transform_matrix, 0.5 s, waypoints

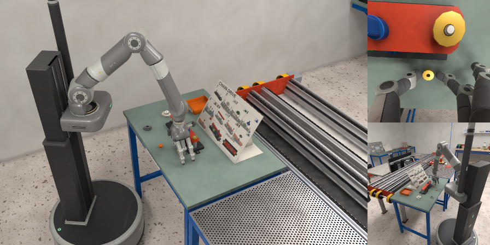R 547 11 25, 0 0 -100, 53 -85 0, 33, tips 0 -30 176, 30 105 171, 0 27 178, -30 104 172. Base. Camera 704 -1501 1352, -7 80 -60, 100 9 0
matrix: 0.845 0.534 0.000 0.547 0.534 -0.845 0.000 0.011 0.000 0.000 -1.000 0.025; gripper: 0.033; thumb: 0.000 -0.030 0.176; index: 0.030 0.105 0.171; middle: 0.000 0.027 0.178; ring: -0.030 0.104 0.172
base: 0.000 0.000 0.000

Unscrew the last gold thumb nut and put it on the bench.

matrix: 0.845 0.535 0.000 0.554 0.535 -0.845 0.000 0.014 0.000 0.000 -1.000 0.073; gripper: 0.034; thumb: 0.000 -0.029 0.176; index: 0.030 0.123 0.158; ring: -0.030 0.124 0.158
